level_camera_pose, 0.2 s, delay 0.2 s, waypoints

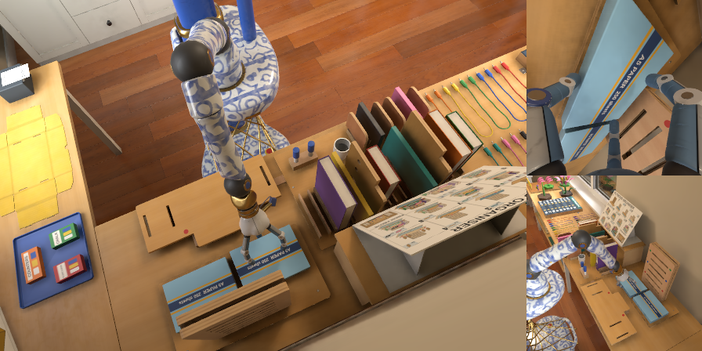R -88 1070 258, 21 85 -49, 33 -53 -78, 101, tips 0 -60 146, 50 29 146, -50 29 147. Base. Camera 1129, -8 90 42, 100 9 0
R478768314521585451533447422101t500500500i500500500m500500500 B500500500

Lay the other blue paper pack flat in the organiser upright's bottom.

R479768313522584450533446423100t500502500m500500499
